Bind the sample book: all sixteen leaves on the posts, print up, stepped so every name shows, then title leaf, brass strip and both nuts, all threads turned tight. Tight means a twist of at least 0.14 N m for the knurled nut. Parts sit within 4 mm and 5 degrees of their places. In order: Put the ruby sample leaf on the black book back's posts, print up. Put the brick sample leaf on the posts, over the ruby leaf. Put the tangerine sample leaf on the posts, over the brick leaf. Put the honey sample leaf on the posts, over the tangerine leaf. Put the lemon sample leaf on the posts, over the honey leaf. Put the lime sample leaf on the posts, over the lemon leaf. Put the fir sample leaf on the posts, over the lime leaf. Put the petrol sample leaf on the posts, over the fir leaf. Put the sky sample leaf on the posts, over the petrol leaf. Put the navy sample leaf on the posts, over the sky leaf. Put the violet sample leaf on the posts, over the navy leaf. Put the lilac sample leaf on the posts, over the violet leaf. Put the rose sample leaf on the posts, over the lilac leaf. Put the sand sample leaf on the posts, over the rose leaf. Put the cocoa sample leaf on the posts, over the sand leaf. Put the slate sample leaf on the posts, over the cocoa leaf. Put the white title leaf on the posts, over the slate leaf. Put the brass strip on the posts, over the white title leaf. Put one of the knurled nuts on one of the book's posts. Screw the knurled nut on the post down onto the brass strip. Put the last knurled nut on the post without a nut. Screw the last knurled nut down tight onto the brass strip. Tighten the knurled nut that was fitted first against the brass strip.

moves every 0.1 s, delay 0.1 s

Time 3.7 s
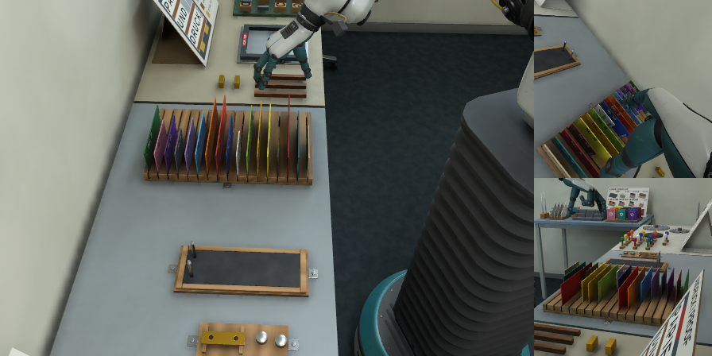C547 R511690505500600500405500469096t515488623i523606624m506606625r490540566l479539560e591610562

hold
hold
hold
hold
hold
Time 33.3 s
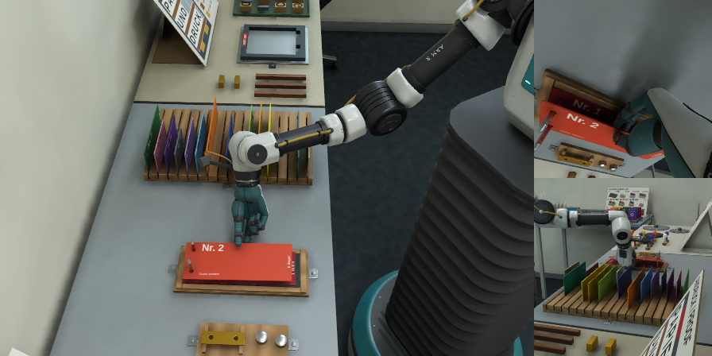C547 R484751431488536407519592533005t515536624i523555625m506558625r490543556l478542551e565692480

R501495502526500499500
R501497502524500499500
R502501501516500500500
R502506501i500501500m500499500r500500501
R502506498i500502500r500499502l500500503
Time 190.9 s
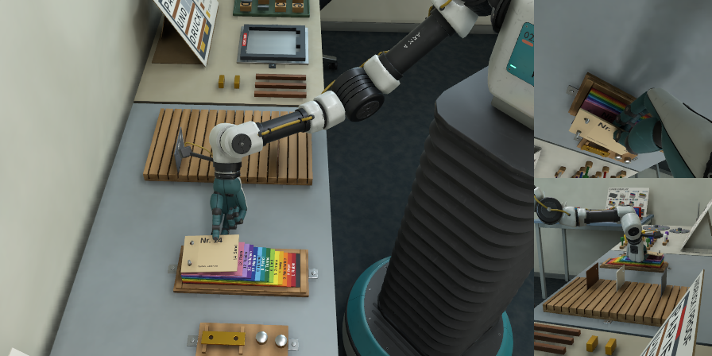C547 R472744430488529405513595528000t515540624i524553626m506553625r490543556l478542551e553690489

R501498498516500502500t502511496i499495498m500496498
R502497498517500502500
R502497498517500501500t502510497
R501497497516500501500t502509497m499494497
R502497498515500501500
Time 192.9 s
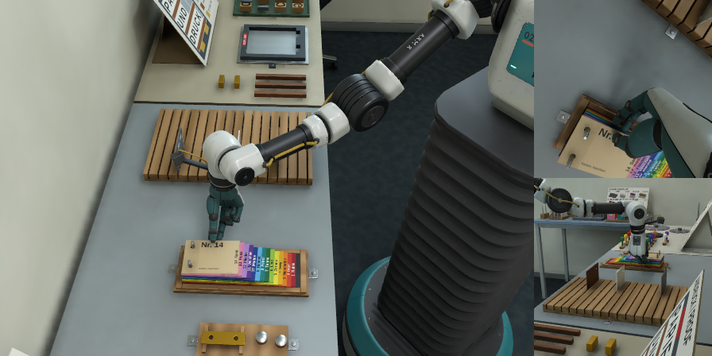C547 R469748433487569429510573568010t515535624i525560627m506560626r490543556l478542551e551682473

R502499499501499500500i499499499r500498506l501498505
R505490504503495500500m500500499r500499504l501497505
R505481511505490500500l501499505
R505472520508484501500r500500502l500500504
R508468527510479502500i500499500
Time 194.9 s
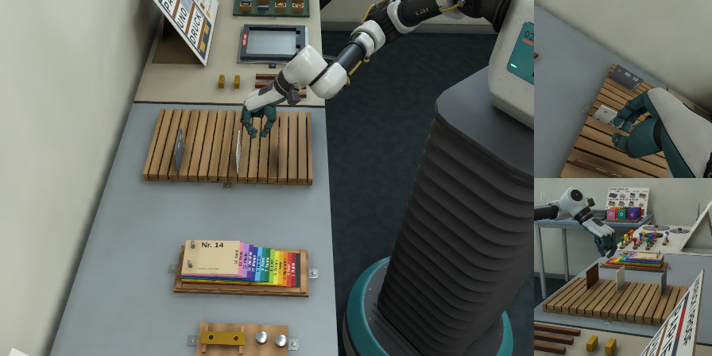C547 R496727500495599491401496512009t515535624i524559626m506559625r490540566l479539559e579684557

R501504502500495502500
hold
hold
hold
hold
hold
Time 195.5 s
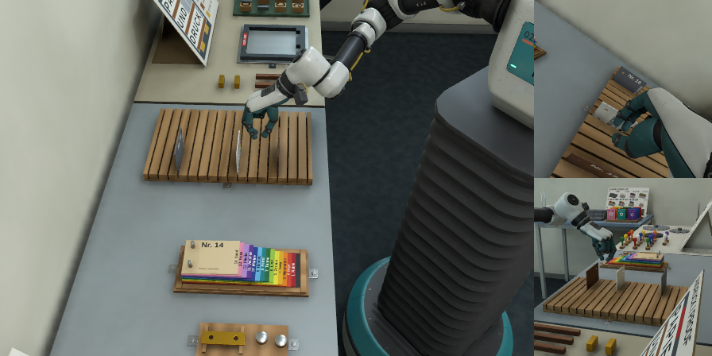C547 R496729501493599490400493505009t515535624i524559626m506559625r490540566l479539559e580676564

hold
R499500499
hold
R500499498
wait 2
B499500500
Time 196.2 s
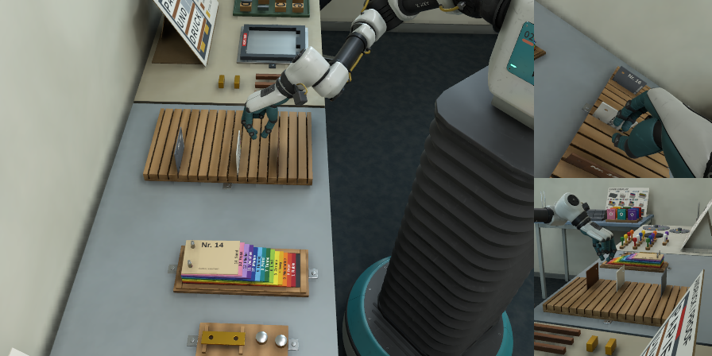C547 R496730501493599490400493505009t515535624i524559626m506559625r490540566l479539559e580677563

R500499499 B490502500
B475504501
B465506502
B466505502
B478503501
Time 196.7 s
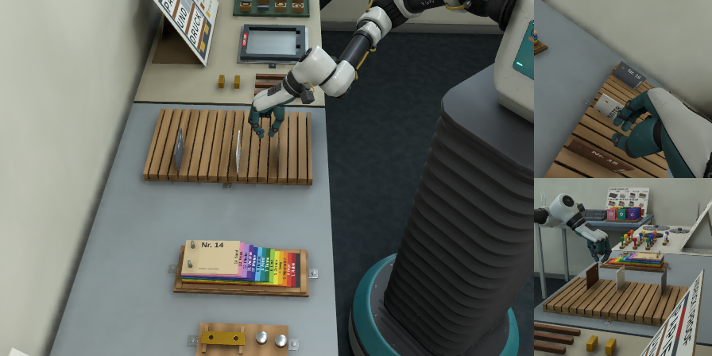C547 R502730504493599490400494505009t515535624i524559626m506559625r490540566l479539559e587676568

hold
hold
hold
hold
hold
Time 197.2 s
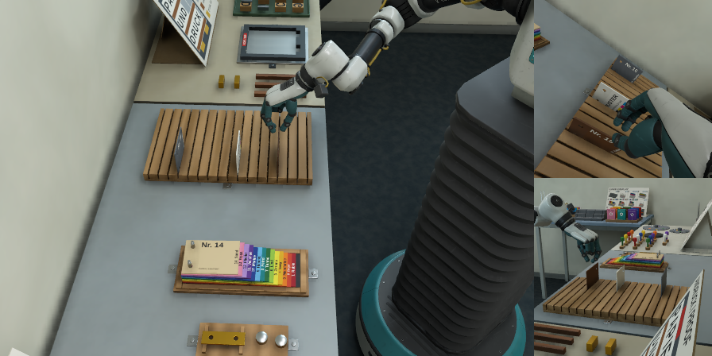C547 R507730507493599490400494504009t515535624i524559626m506559625r490540566l479539559e592679569

hold
hold
hold
hold
hold
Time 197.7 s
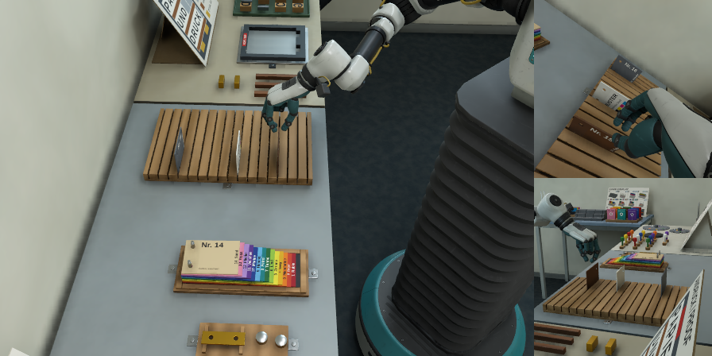C547 R509729508493599490400493504009t515535624i524559626m506559625r490540566l479539559e592677570

R500505498
R501512497
R502516497
R501516498
R500515499
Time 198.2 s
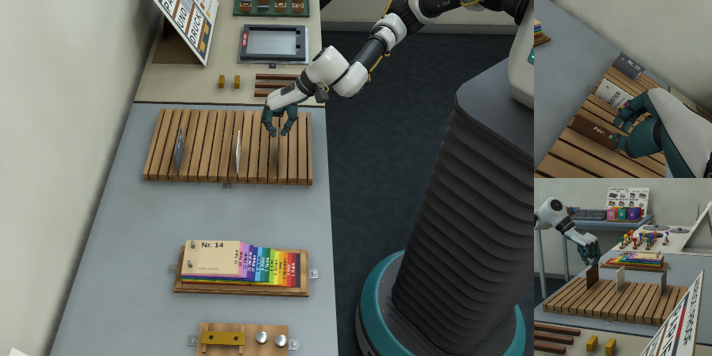C547 R508734507493599490400493504009t515535624i524559626m506559625r490540566l479539559e596684566

R500512499
R500507499
hold
hold
hold
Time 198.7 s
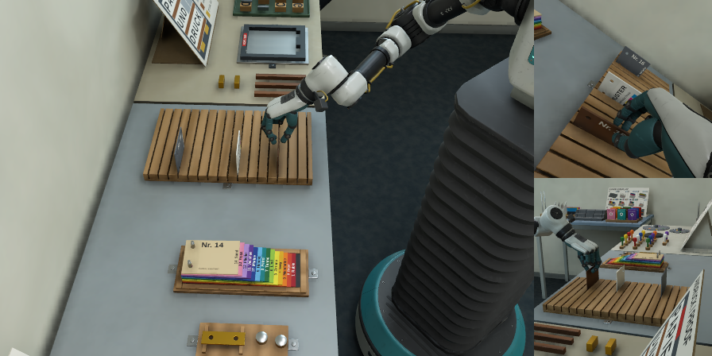C547 R508739507493599490400493504009t515535624i524559626m506559625r490540566l479539559e599689562

hold
hold
R501498499
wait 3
Rt500505500i500494499m500496500
hold
Rt499505500i499494500m500496500
Rm500496500
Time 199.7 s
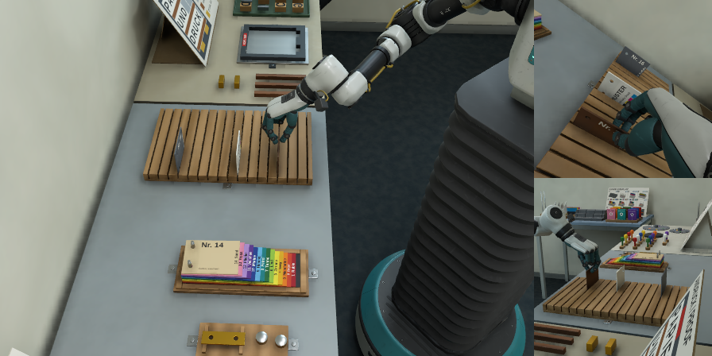C547 R509739507493599490400493504002t516538625i524555625m506556625r490540566l479539559e599689562

Rt499500500i499501500m500496500
Rt501508497i499496498m500498498r500500499
Rt502516494i499492497m500496497r500500497l500500498
Rt503522491i498489496m500493495
R500494499t502520492m499492496r500500497l501500497
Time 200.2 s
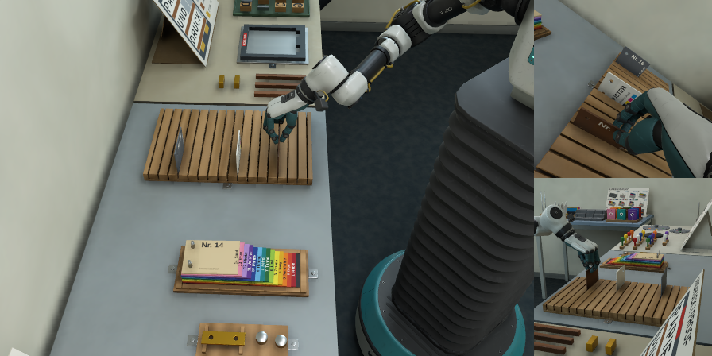C547 R508739507493599490400493504000t515540624i524553626m506554625r490540565l479539559e599689562

R500484499500501500500m499492496r500500497
R500472496l501501498
R500463490500500499500r500500497l500500498
R499461477500500498500
R498464463500500498500r500501497l500500498
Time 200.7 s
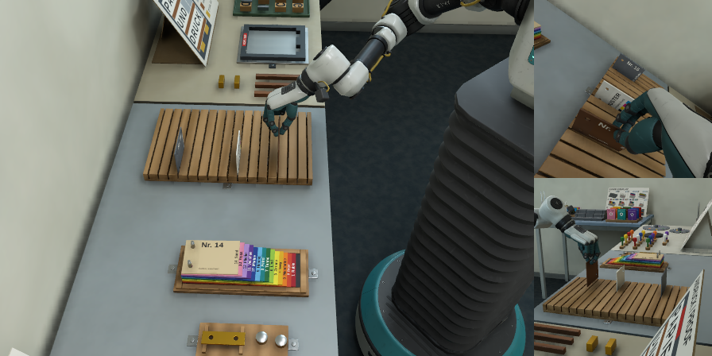C547 R508730506493599490400494505000t515540624i524553626m506554624r490540561l479540555e594681567

R498469454500502497500
R497476455500507497500r500501498l500501498
R497482459501512496500
R495487463501518494500
R491490466500526490500t503519492r500501499l500501499
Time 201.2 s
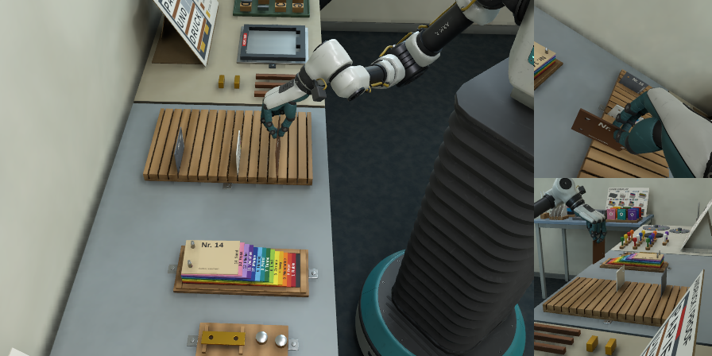C547 R507716486497599490401499514000t515540624i524553626m506554624r490541557l478540552e590704531

R487495468498532488500
R484498469497534488500
R482503469495533488500r499501499
R480507469491531490500
R480511469487529490500
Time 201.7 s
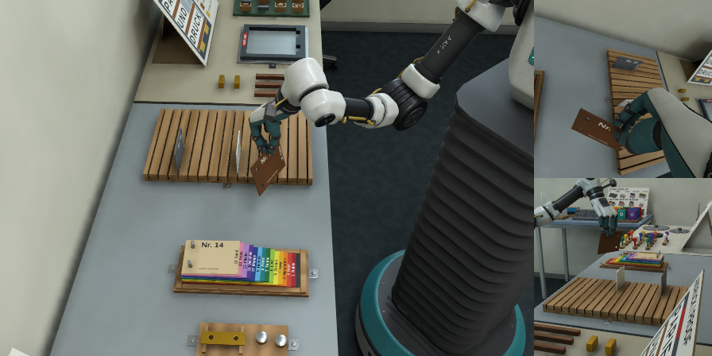C547 R500714469511598482424519562000t515541624i524553626m506554624r490542556l478541551e579699492

R481512469483529487500
R484512471480529484500
R490511474478530482500
R495511476476528483500
R497514477474526486500
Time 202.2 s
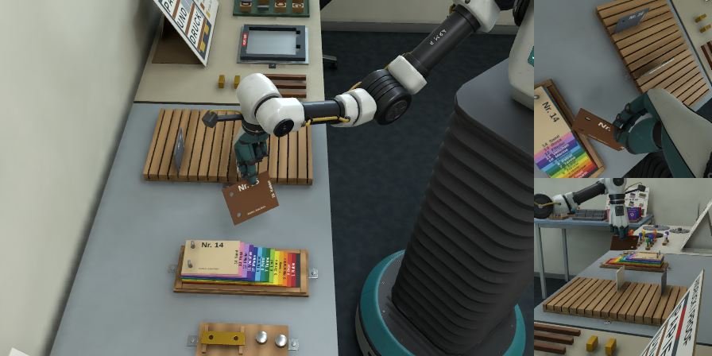C547 R491720452516583447472555579000t515541624i524553626m506554624r490542556l478541551e565686484

R498519479472523490500
R499523481470521493500i497489495r500501500
R500522484470517497500
R501520487472514499500
R501516491476511500500
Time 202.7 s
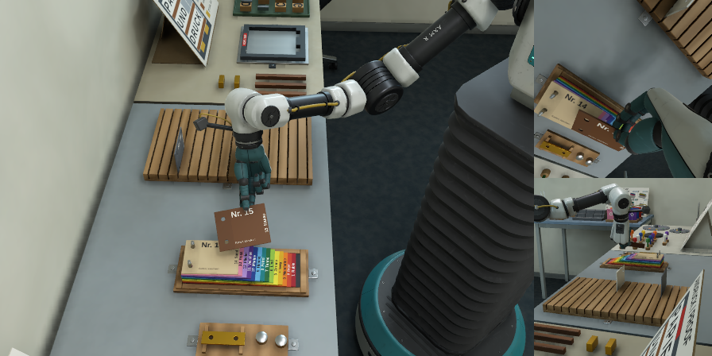C547 R489729439500546411511588545000t515541624i524553625m506554625r490543556l478541551e565689495

R502512494481508500500
R502509497487505501500
R502504498493503501500
hold
hold
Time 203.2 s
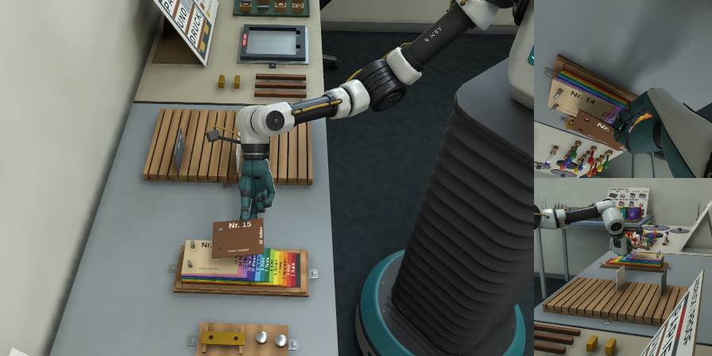C547 R488735436488518402515597516000t515541624i524553625m506554625r490543556l478541551e569694503

hold
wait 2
R502497501
R503497502
hold
hold
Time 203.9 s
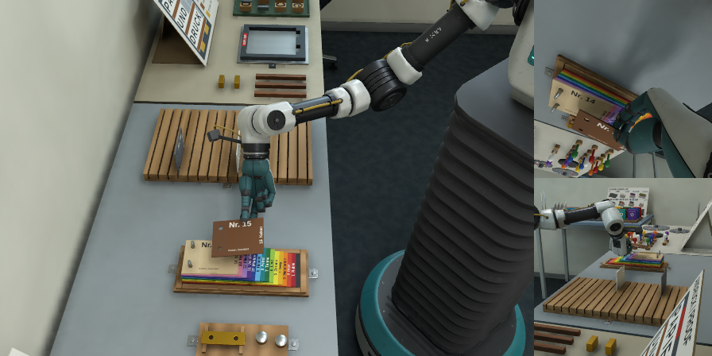C547 R488735436487518402515598516000t515541624i524553625m506554625r490543556l478541551e570694504

hold
B502499500
B510497499
R500499499 B521495499
B529492499
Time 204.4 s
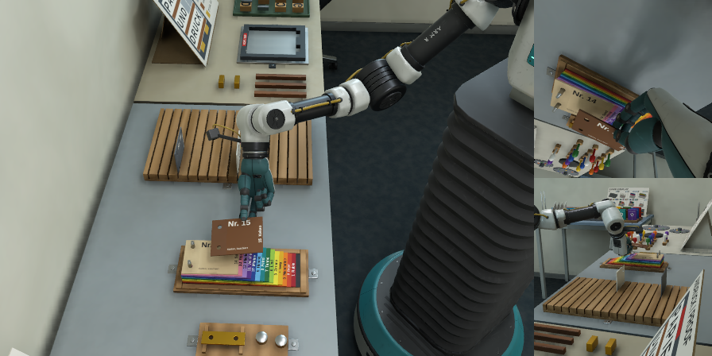C547 R487734436487517402515598515000t515541624i524553625m506554625r490543556l478541551e568695504

B532491498
B530492498
B520495499
B509497500
hold
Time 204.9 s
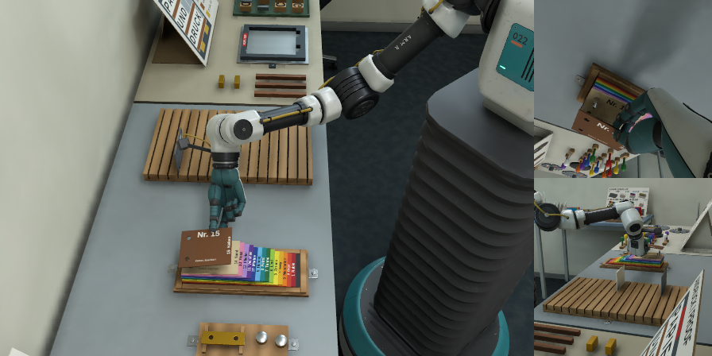C547 R471736430487518403516597516000t515541624i524553625m506554625r490543556l478541551e554694498

hold
hold
hold
hold
hold
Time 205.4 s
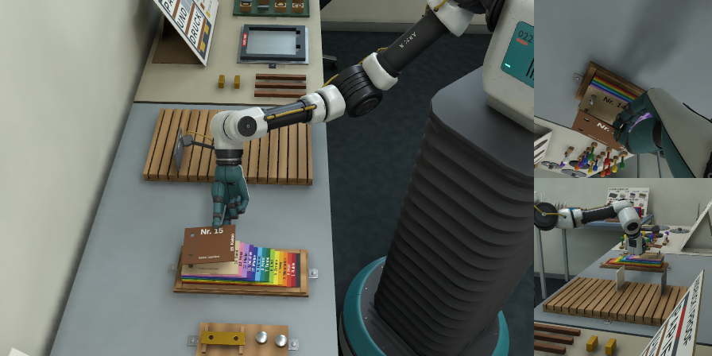C547 R472735431487518402515598516000t515541624i524553625m506554625r490543556l478541551e554694498

hold
hold
hold
hold
R501502501500501501500
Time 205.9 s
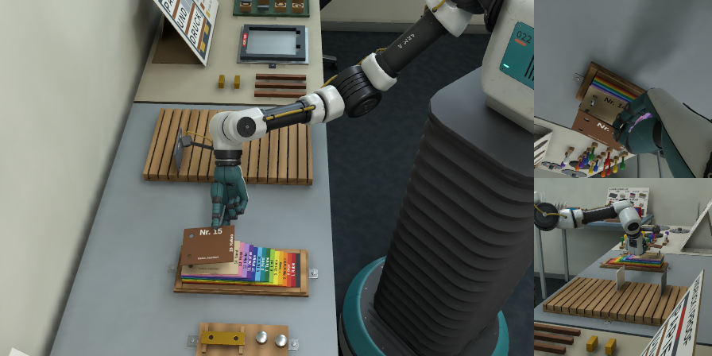C547 R472735431487518402515598516000t515541624i524553625m506554625r490543556l478541551e554695498

R501505502499503501500
R502508502499503501500
R502508502500502501500
R502505501500501501500
hold
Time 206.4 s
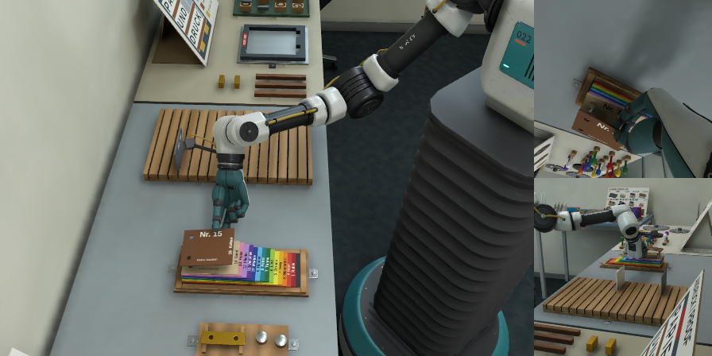C547 R472739432483517403514598515000t515541624i524553625m506554625r490543556l478541551e555696499

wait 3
R501498499
hold
hold
R501497499
Rt503518493i497488495
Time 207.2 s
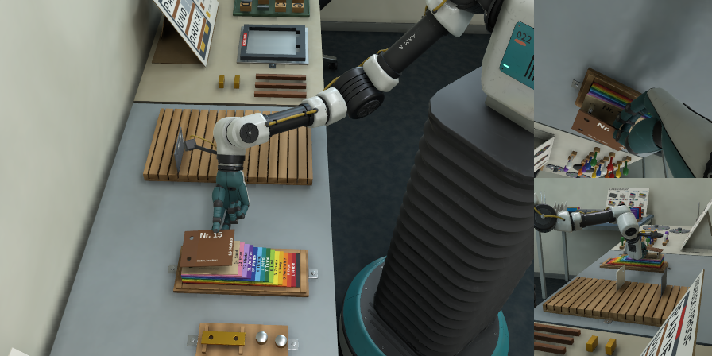C547 R472739432483517403514598514000t515541624i524553625m506554625r490543556l478541551e555696499

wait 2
R501498500
hold
R501501500
R501503500
R501505499
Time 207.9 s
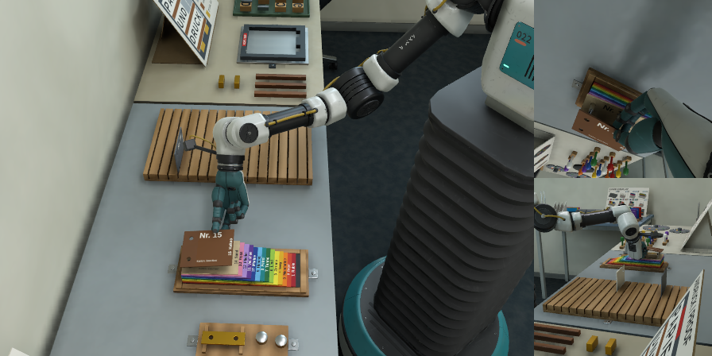C547 R472739431483517403514598514000t515541624i523553625m506554625r490543556l478541551e555696499

R501505499
R502505500
R502504500
R502503500
hold
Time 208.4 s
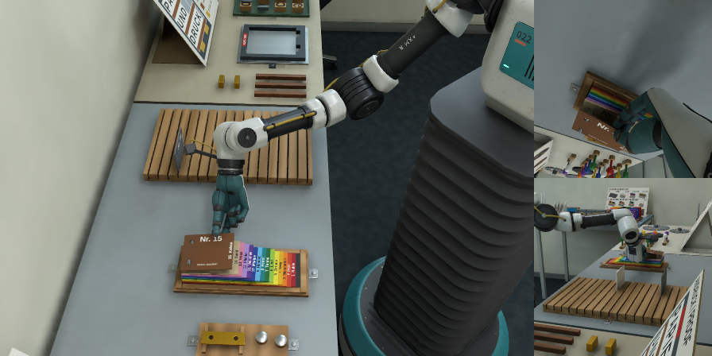C547 R472743431483517403514598514000t515541624i523553625m506554625r490543556l478541551e555696497

hold
hold
R501498500506500501500t502515494i498489495m500494497
R501498499512499501500t502513496i498490496m500495498
R502497498516499502500t502511496i498491496m500496498
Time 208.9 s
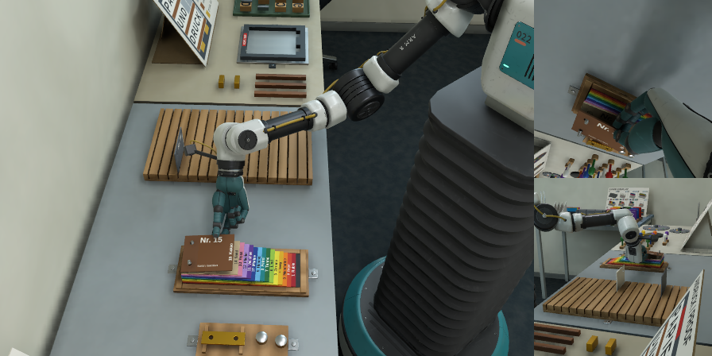C547 R472743431483522404514597519000t515540624i524553625m506554625r490543556l478541551e555696497

R502498498516500502500t502510496i498492497
R502498498516500502500t502510497i498493497m499496498
R501498499516500501500t502509497
R501497499517500501500
R501497498517500502500t502508497i499493497
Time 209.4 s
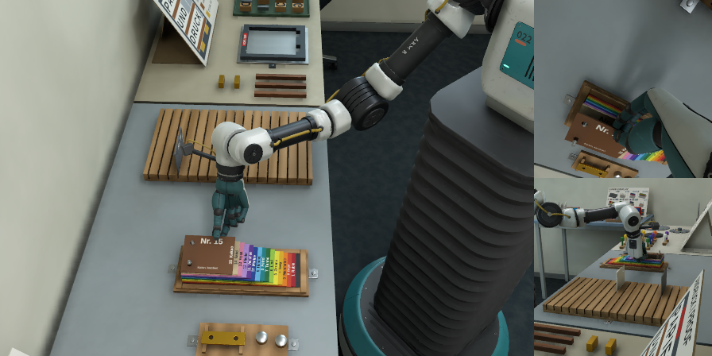C547 R472744431483548414511588546000t515540624i523553625m506554625r490543556l478541551e556694487

R502497497515500502500
R503497498513500501500t502508498
R502497499508500501500m500496498
Rt501508498
hold
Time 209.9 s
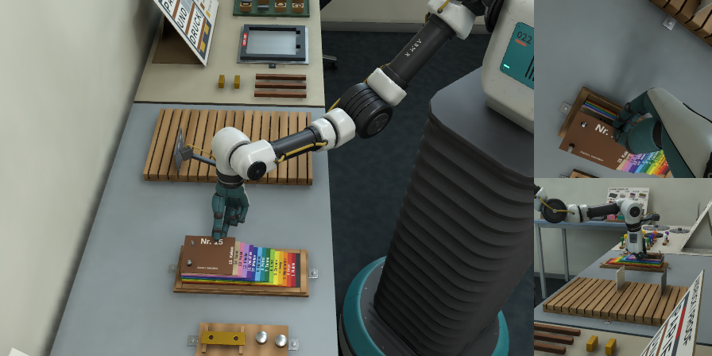C547 R472744431482564425509577564000t516540624i524554626m506555625r490543556l478541551e556692478

hold
R501498500501500500500
Rt501506499i498494498m500497499
R501497499t500502499i499498499m500499499
R502497500t500499500i500501500m500501500
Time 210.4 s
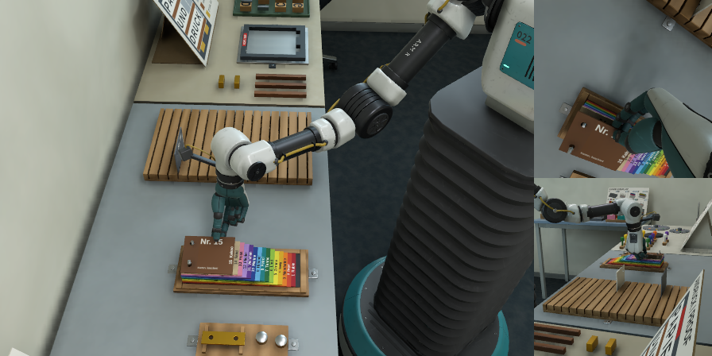C547 R472744431482565426509576564000t516540625i524554626m506555626r490543556l478541551e556691477

R502497502t500496500i500503500m500503500
R501499505t500495500i500504500m500504500
R497503505t500497500i500503500
R494508504
R493509502i500501500m500499500r500499501l500499501
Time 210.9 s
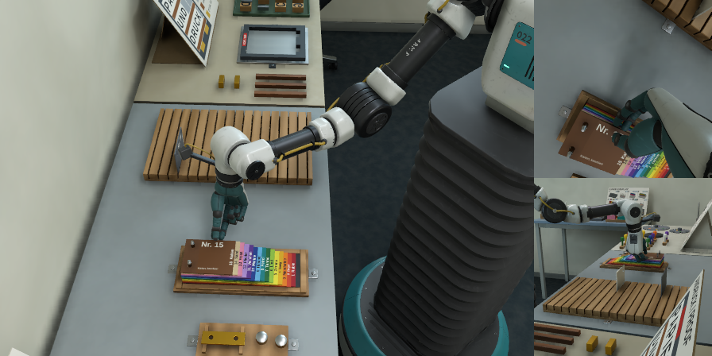C547 R471745433482565426509576564009t516535624i524559626m506559625r490543556l478541551e555691478

R495507500r500500503l501499504
R498503498r500500504l500499503
R502499498r500499503l501498503
R502491504503495500500t499500500i499500500r500497504l501498503
R499482512506490501500r500498504
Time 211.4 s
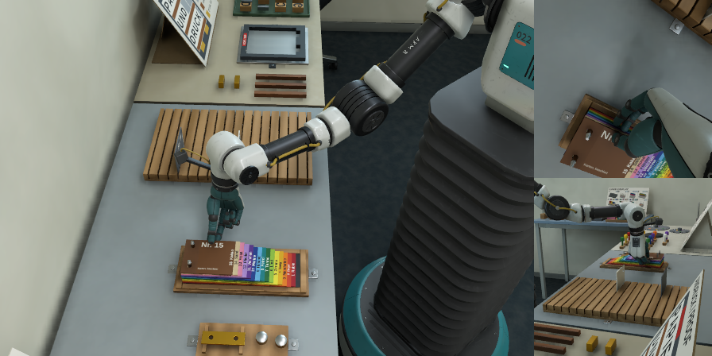C547 R469748433483565426509576565009t516535625i524559626m506559626r490542560l478539555e553689477

R493473522509484502500m500501500r500499504
R490470530511479502500l500500501
R484466540514475503500r500500502l500500501
R480466548516471505500l500500501
R477467554517469507500l501501501
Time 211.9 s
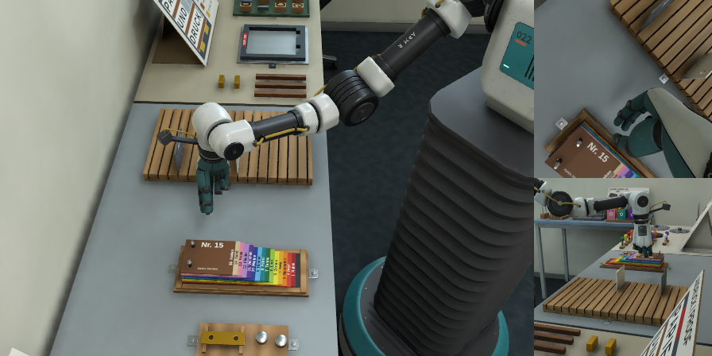C547 R464735448504578438481562576009t515535625i523559626m506559626r490540565l478538558e547685480

R476472558516469509500
R475477559515468511500l500501501
R476484560515468512500l500500501
R477490559514468514500
R479497557512468515500
